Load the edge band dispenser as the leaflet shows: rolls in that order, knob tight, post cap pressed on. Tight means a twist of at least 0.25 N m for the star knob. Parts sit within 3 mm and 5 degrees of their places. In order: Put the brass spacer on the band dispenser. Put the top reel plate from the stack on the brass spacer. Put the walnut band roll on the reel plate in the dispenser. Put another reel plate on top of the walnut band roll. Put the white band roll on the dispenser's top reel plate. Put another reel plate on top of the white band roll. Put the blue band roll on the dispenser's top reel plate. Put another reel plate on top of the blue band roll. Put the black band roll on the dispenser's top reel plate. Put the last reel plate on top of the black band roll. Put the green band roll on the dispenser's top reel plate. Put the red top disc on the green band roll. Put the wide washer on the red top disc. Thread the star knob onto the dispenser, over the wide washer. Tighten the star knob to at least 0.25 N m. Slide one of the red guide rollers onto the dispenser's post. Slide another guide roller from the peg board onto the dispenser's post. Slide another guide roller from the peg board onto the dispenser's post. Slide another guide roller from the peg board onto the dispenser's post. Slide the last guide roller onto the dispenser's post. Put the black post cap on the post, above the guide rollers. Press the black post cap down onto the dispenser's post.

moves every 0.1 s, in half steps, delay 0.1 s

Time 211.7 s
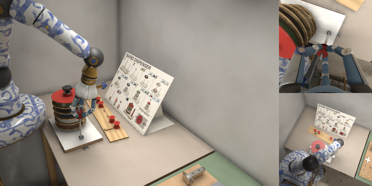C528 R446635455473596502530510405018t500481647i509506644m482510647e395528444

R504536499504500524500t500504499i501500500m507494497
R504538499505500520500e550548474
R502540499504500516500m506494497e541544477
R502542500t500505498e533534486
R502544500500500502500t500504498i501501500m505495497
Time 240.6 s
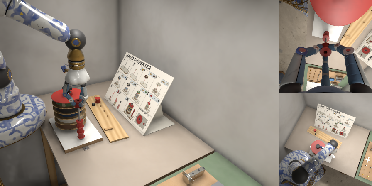C528 R444621455498600499595503531018t500483646i516509646m486508646e374523439

R500528500
R500538500
R500548500
R500552500
R500544500
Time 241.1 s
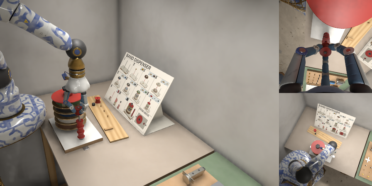C528 R443630455497600499595503531018t500483646i516509646m486508646e379525436

R500530500t500507497i493496497m507495497e516512486
Rt500502499i498499499m502498499
Rt500499500i501500500m499500500
R500496500t500499500i501501500m499501500
Rt500498500i501501500m499501500
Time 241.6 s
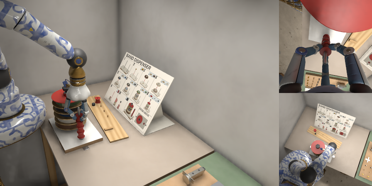C528 R443637455498600499595503531020t500482647i517509646m485508646e382527433

Rt500498500i502501500m498501500
R500498500t500494500i505503500m495503500
Rt500490500i509505500m490506500
R500498500i507504500
hold
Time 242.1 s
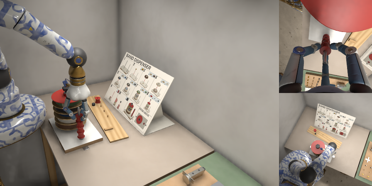C528 R444637455498600499595502531032t500475647i521512646m480511646e382527433

hold
R500484500
R500466500
R500446500
R501432502e465482522
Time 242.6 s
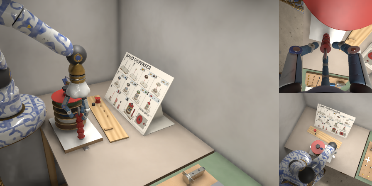C528 R444633455498600499595502531044t500470647i526514646m474515647e380526435

R502420515e466480528
R504418534e472482536
R507450568500502500500e499488537
R511486600e527496532
R513504609500502500500e543502526
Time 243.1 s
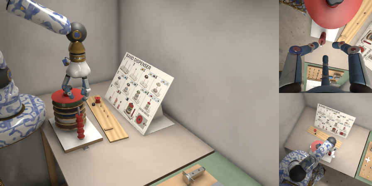C528 R444615463499600499595502530044t500470647i526514646m474515647e373521444

R514508605
R511512600502502499500
R512516598502504499500
R511522594
R507532593
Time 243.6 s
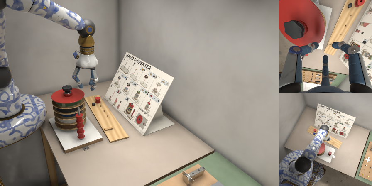C528 R448618494498600499596502528044t500470647i526514646m474515647e389524451

R504542590500502498500
R500550587
R498560588503502497500e565534535
R498570588503502497500e568540542
R498578586e567544554
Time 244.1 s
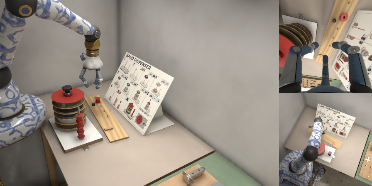C528 R448630516498600499597502526044t500470647i526514646m474515647e404530459

R499580584503502497500e561546561
R497572576e549544558
R499560562e538540551
R499546545e527532540
R500532531e516522527
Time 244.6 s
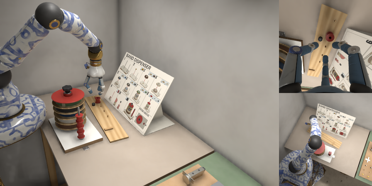C528 R447650538499600499597501525044t500470647i526514646m474515647e420544476

R500514515e507510512
R499504504500500498500
hold
hold
R500512498t500502500i498500500m502499500
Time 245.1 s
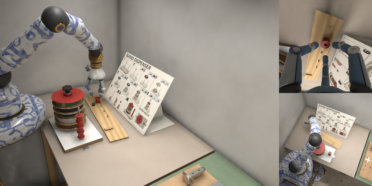C528 R447653541500600500597500525044t500470647i526514646m474515647e421545478

R501526496t500504499i496498499m504498499
R500534498t500502500i499499500m502499500
R500538500t500503499i497498499m503498499
R500532500t500501500i500500501m501499500
R500522500t500504500i497499500m503498500
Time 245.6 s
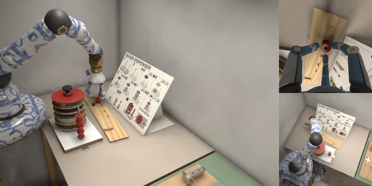C528 R447660541500600500597500525038t500473646i524513646m477514646e423548480

Ri497499501m503498501
R500502500t500504500i496498500
Rt500504500i496498500m504498500
Rt500504500i496497500m505497500
Rt500504500i496498500
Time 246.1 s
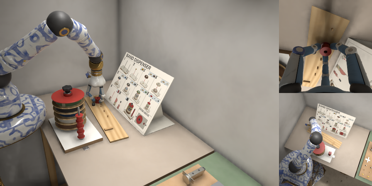C528 R447663541500600500597500525029t500478646i520512646m480511647e424550481

Rt500504500i496498500m504498500
Rt500504500i496497500m505497500
Rt500499500i500499500m505497500
Rt500502499i496497498m504498498
Rt500506497i492495495m508496495
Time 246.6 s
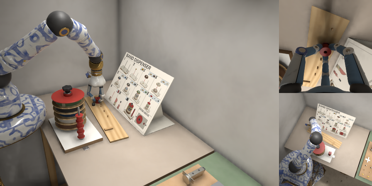C528 R447663541500600500597500525021t500482647i516509647m485509648e424549481

R500498500i491496496m506496496
R500484500m506496496
R499466498i493497497
R499448489e484474475
R500436475e476466463
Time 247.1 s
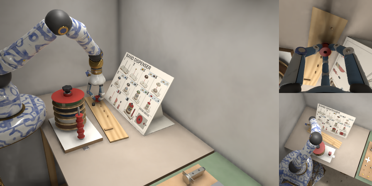C528 R447660541500600500597500525019t500482646i515509646m486508646e423547480

R499428454e465456450
R500424436t500507497i492495496m508495496e453452441
R499422423500498502500t500508496i491494495m509494495
R501426418i490494495m510494495
R501430416500498502500
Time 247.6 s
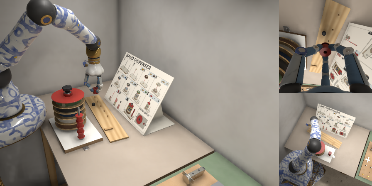C528 R447640527501600501597499525018t500482646i515509646m486508646e412535466

R502434414t500508497e437464449
R500438411498498501500
R500444411
R500450411499498504500
R499456409e441482472
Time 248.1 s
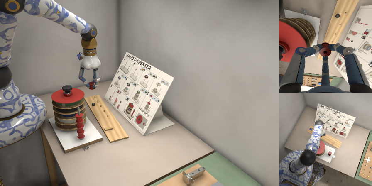C528 R447623504501600500596499527018t500483646i515509646m486508646e393525454

R496464404500498502500e440484476
R491472399e442486483
R490478394500498502500e448490485
R492482393500496502500e456496480
R493484399e465500476
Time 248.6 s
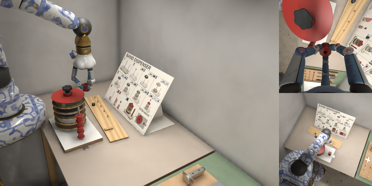C528 R446613478500600501596499529018t500483646i515509646m486508646e376520448

R492486409498498501500e473502475
R495490431
R497494454
R500498477
Ri491493495m509493495
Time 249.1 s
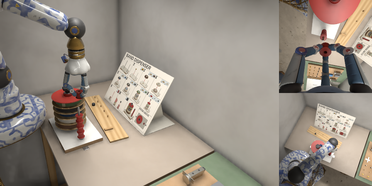C528 R445610456500600501595500530018t500483646i515509646m486508646e369521442

R500500500
hold
R500502500
R498514500
R496528501500500502500
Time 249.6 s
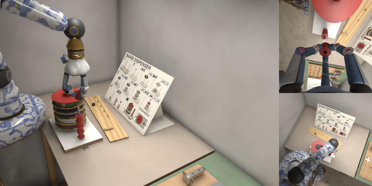C528 R445611455500600500595500530018t500482646i515508646m486508646e369521442

R493536502
R494538500501500502500
R494532499
R498526500
R500522502
